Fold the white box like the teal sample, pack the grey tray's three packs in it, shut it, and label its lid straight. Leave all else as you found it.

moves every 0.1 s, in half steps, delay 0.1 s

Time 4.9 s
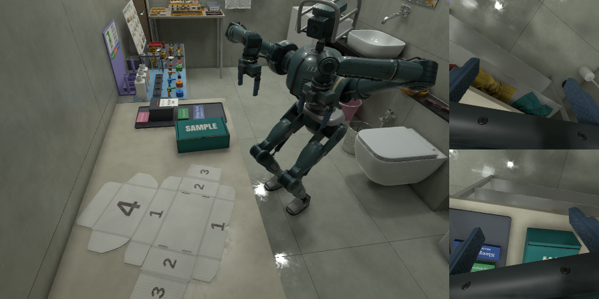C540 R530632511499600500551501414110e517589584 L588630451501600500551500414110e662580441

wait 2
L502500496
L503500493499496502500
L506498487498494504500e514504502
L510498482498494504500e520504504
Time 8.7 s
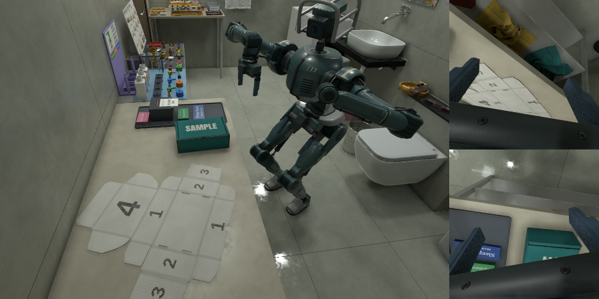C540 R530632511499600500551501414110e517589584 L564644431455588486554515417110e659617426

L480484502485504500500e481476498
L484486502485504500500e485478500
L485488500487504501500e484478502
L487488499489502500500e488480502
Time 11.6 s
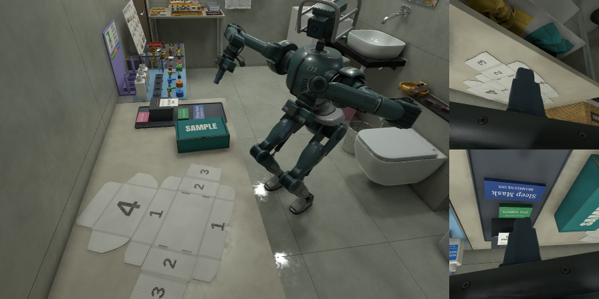C540 R493638541455585473551500414000e516602630 L558638431454585473551500414000e654608427

B502506498
B503508497
B503511496
B504513495
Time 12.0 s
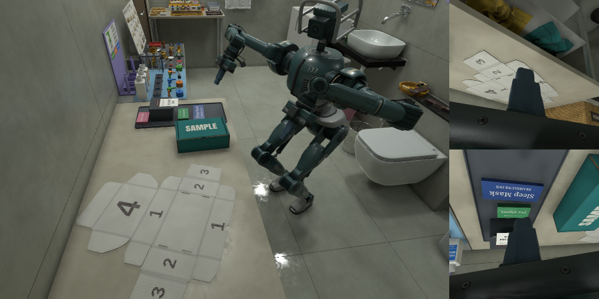C540 R494638538455585473550500414000e517602628 L558638428454585474550500413000e653608423

B504515495
B505517494
B506519493
B507521492
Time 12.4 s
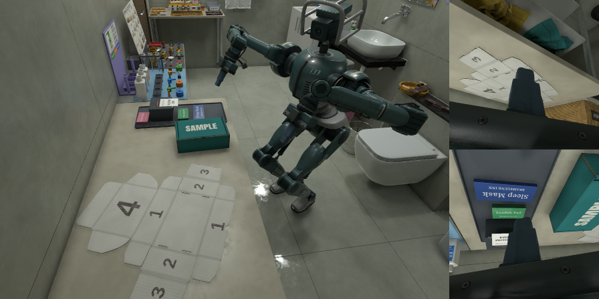C540 R495638533454585474549500413000e521602622 L557638421454585475548500412000e653608415

B507523492
B508525491
B508527490
L498500499 B509529490
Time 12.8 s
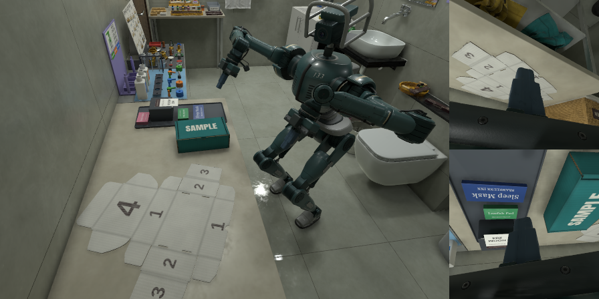C540 R497638525453585476546500411000e525602614 L556639412453585476546500411000e651608404

B509530489
B510532489
B510533488
B511535488
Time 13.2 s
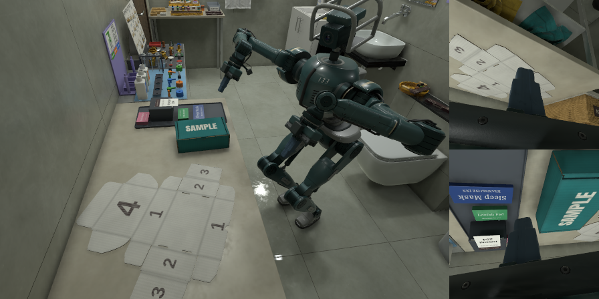C540 R499638517453585477543500410000e530602604 L555638402452585477543500410000e649608389

B511536487
B512537486
B512537486
B512538486
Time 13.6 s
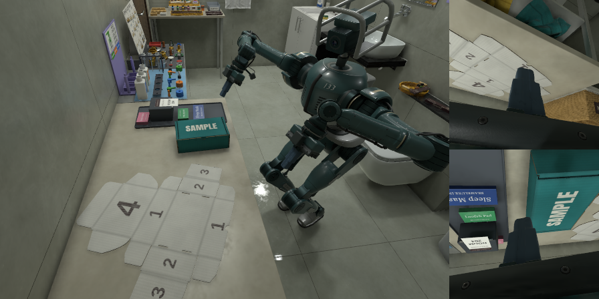C540 R502638504452585479539500408000e536602591 L551638387451585479539500408000e646608372

B512539486
B513540486
B513541486
B513541485
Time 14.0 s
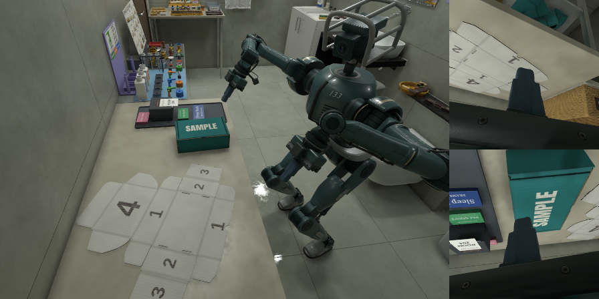C540 R503638493451585481536500407000e541602577 L549638374451585481536500407000e642608354

B512541485
B512541485
B513540486
B513540486
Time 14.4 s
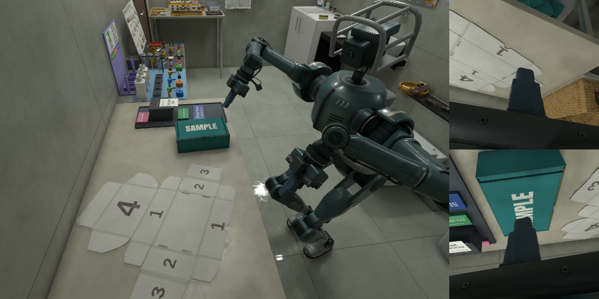C540 R505638479450585483531500405000e546602563 L544638358450585484531500405000e637608335

B513540486
B512540486
B512539486
B512538486
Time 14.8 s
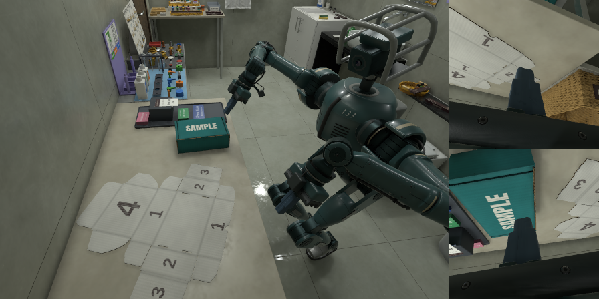C540 R505638467449585486527500404000e550602549 L540638344449585486527500404000e632608317

B512537486
B511536487
B511534488
B510533488
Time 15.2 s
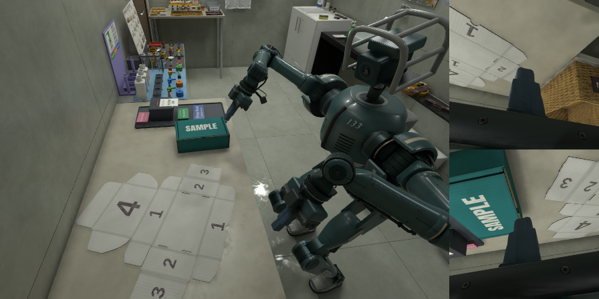C540 R506638456449585488523500403000e554602536 L535638332448585488523500403000e626608301

B510532488
B510531489
B509529490
L500500500 B508527490
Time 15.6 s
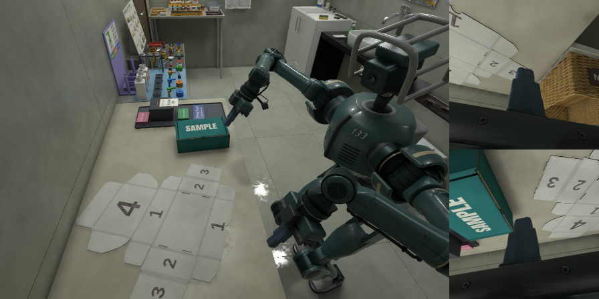C540 R505638447449585489520500402000e556602525 L531639322448585490520500402000e620608288

B508525491
B507524492
B507522492
B506520493
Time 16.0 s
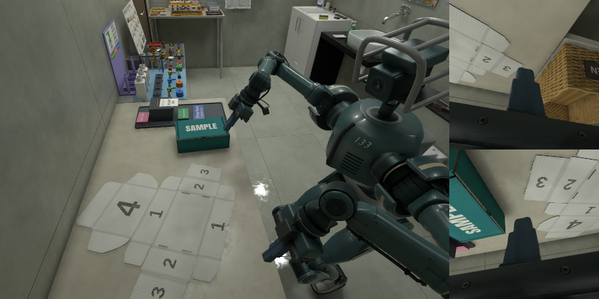C540 R505638440448585490518500402000e558602516 L528638315448585491518500402000e616608277

B505517494
B504515495
B504513495
B504511496
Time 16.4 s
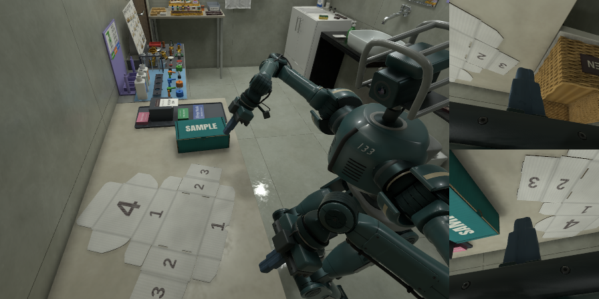C540 R505638435448585491516500401000e559602510 L526638309448585492516500401000e613608271

B503509497
B502506498
B501504498
hold
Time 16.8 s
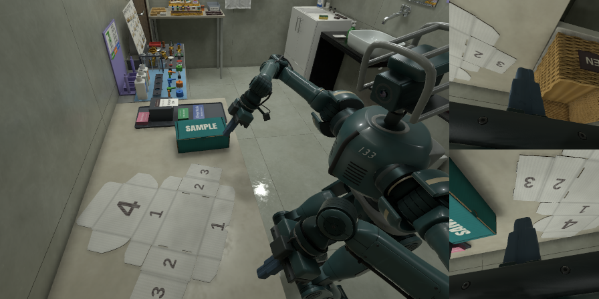C540 R504638433448585492516500401000e559602508 L524638307448585492515500401000e612608268

hold
hold
R492504499500504500500 L483504504499500502500
R483508495499506497500 L462510507500500504500
R471516492500510496500 L435516513499500506500
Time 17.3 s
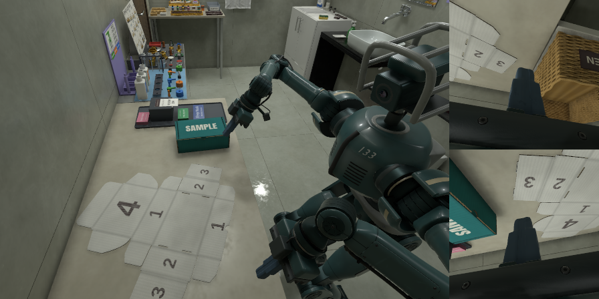C540 R504639433448585493514500401000e558602507 L522639308447584492515500401000e609608269

R462520488501516494500 L415520520499500508500
R450526485500522491500 L401524522498500510500
R444530482498524490500 L395526522497502512500
R441532481500524491500 L392526523499502513500e429498539
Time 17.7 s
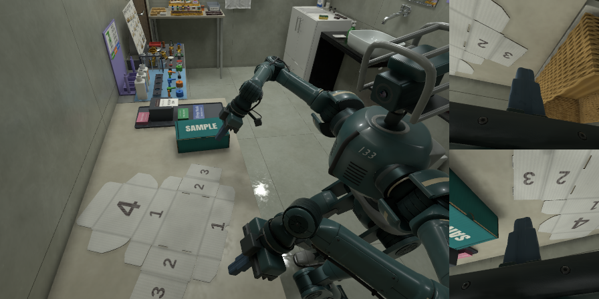C540 R493645430453588500499499400000e551602498 L500644312441580491515500401000e594607275

R438530482500526491500 L394526524499500513500e425500546
R436530481498526490500 L394524524499500513500e426506551
R438532482497526492500 L394526524499502513500
R439532480499526493500 L392526523499502513500
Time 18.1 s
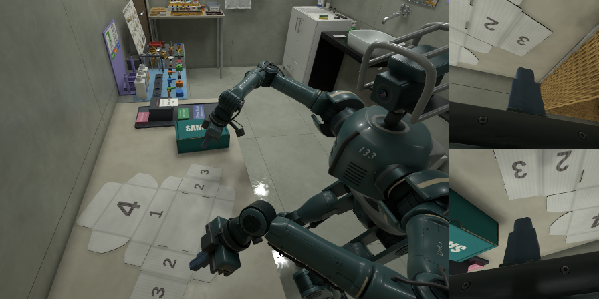C540 R481650426460591506482499402000e543604485 L480649317435576491515500401000e578608285

R439534480500524491500 L392526523497500512500
R444540484499520493500 L394526524497500512500
R448544490500516496500 L398530523499500513500
R460544498499510497500 L411542520498500510500
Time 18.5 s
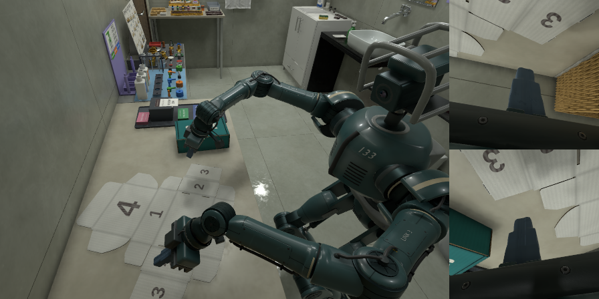C540 R469659423467594512465500406000e537609470 L457654322429570490514500401000e564614301

R471542501 L426554516499500506500
R481532503 L450552511500500504500
R488522502 L472540505
R496510500 L489520500499500502500
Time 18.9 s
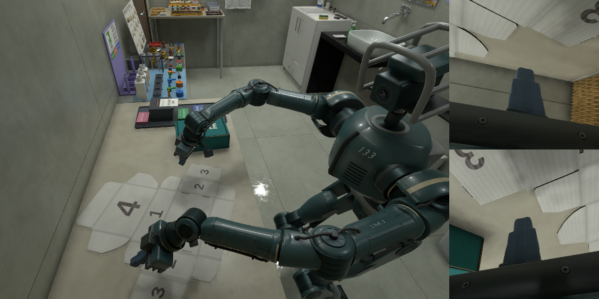C540 R463667423468594513462500407000e536613467 L444665325427567490514500401000e556623314

hold
hold
hold
hold
R500512500 L498510499
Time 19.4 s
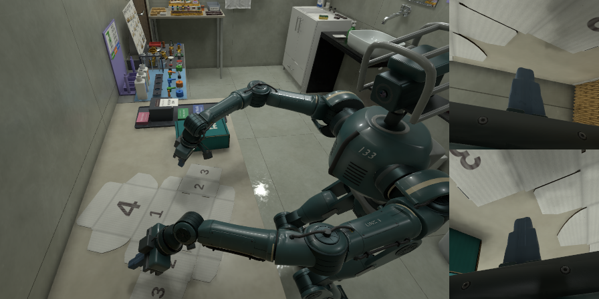C540 R463668423468594513463500407000e536613467 L443666325426567490514500401000e556623314

R502526501 L498522499
R502542501 L500538500
R502546501 L501544498
R502542501 L499540497
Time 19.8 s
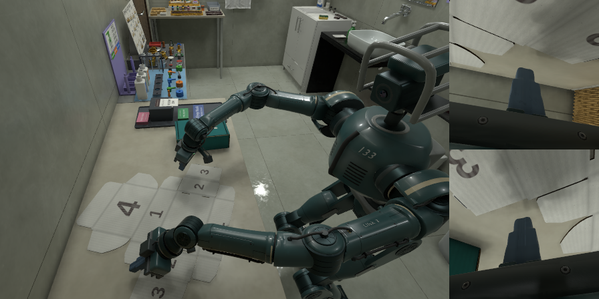C540 R463676423468594513463500407000e535617467 L443674324426567490514500401000e556627315

R502532501 L499528497
R502518501 L500514500
hold
hold
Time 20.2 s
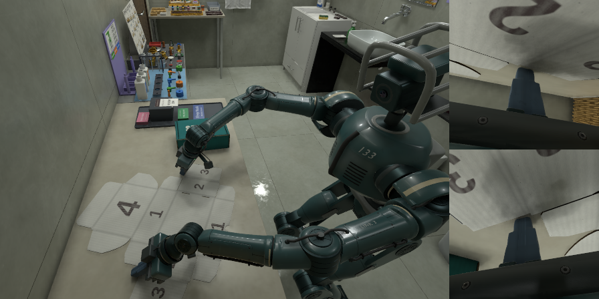C540 R463679423468594513463500407000e535619468 L442677324426567490514500401000e556629316

hold
R500502500 L500502500
L498502499
hold
L497502501
hold
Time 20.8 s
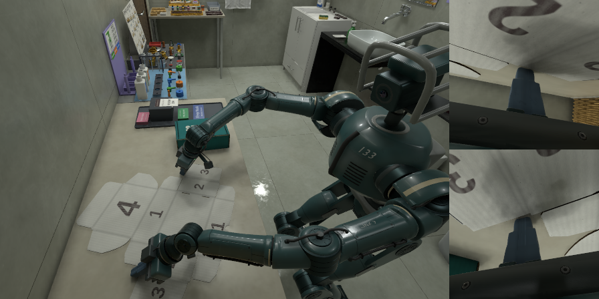C540 R463680423468594513463500407000e535619468 L442677324426567490514500401000e556629317

L500504500
R504504502501498498500 L513504499501500494500
R512504503500496496500 L530504500501500487500
R522504505499492493500 L553506499502500479500
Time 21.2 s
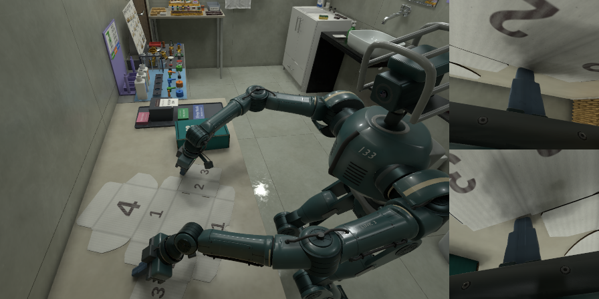C540 R465680423469594512465500406000e535618468 L446677324430571490514500401000e556628314

R530506506497488492500 L570508500503502473500
R536508507496484489500 L578510501504502471500
R544510510497482486500 L579510504505500469500
R548512510498480484500 L578514506505500469500
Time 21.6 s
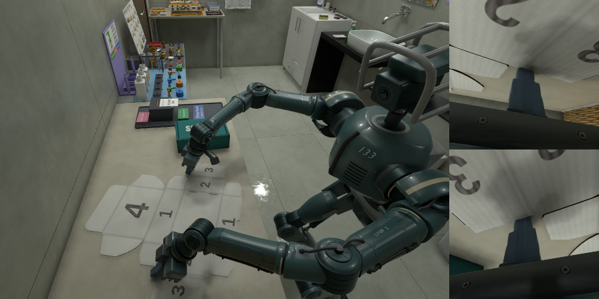C540 R471680425474596507474500403000e537618475 L460678324443582492513500401000e561623304

R552512512496480483500 L576520507505500469500
R554512512496480483500 L577524507505500469500
R555512515499480482500 L583530510504502467500
R555514513502478481500 L585532511504502465500
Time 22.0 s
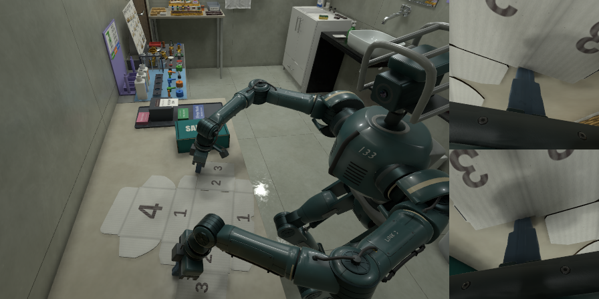C540 R481680427483598501489499401000e539618483 L474678326459591495513500401000e565620298

R555512513501478483500 L591536511503500462500
R555512513501480483500 L595536513503500462500
R555510515502482481500 L600534515504502460500
R549508513504482482500 L601532518504502460500
